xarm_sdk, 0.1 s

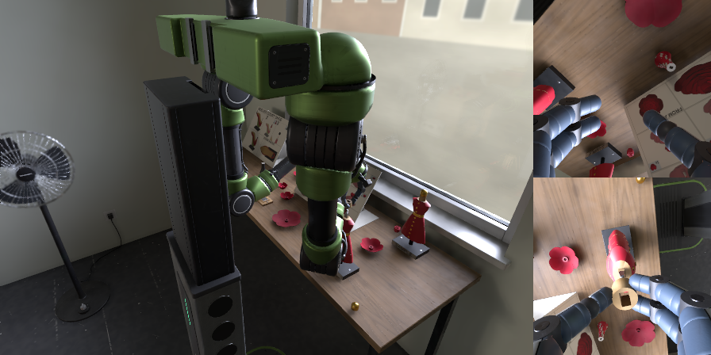R 430 52 1104, -4 1 -100, -100 4 4, 14, tips 0 -16 144, 12 15 146, -12 15 146. L 475 279 1032, 13 -12 -98, 64 77 0, 41, tips 0 30 146, 12 -29 146, -12 -28 147. Base. Camera -261 -643 1737, 41 77 -49, 88 -48 -2
right.set_servo_cartesian([429.9, 52.1, 1104.3, 177.5, 0.3, -92.3])
right.set_gripper_position(94)
right.move_thumb(0.0, -15.9, 143.8)
right.move_index(11.5, 15.5, 146.0)
right.move_middle(-11.5, 14.9, 145.6)
left.set_servo_cartesian([475.2, 279.2, 1031.7, -179.8, 10.1, 140.1])
left.set_gripper_position(276)
left.move_thumb(0.0, 29.5, 145.6)
left.move_index(11.5, -28.7, 146.2)
left.move_middle(-11.5, -28.5, 146.5)
base.move(0.0, 0.0, 0.0)

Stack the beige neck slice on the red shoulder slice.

right.set_servo_cartesian([429.5, 52.4, 1093.4, 176.4, 0.1, -93.3])
right.set_gripper_position(0)
right.move_thumb(0.0, -5.3, 139.5)
right.move_index(11.5, 6.1, 142.9)
right.move_middle(-11.5, 6.6, 142.6)
left.set_servo_cartesian([475.2, 279.4, 1031.6, -179.8, 10.1, 140.1])
left.set_gripper_position(279)
left.move_thumb(0.0, 30.1, 145.5)
left.move_index(11.5, -29.1, 146.3)
left.move_middle(-11.5, -27.9, 146.4)
base.move(0.1, -0.1, 0.0)
